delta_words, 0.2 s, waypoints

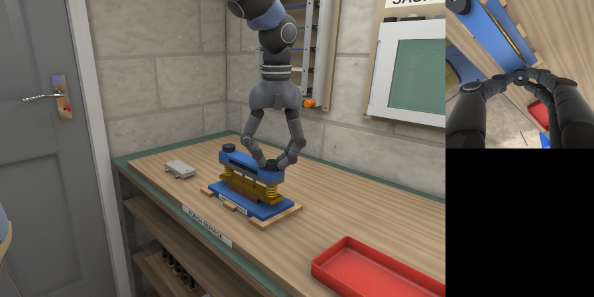R 107 248 620, 0 100 -1, 100 0 -3, 22, tips 0 -24 176, 15 21 177, -15 20 177. Camera 1170, -1 34 94, 100 2 0

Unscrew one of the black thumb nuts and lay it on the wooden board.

R right 1 up 1 away 1 ccw 1 close 15t500527488i500480492m500481492
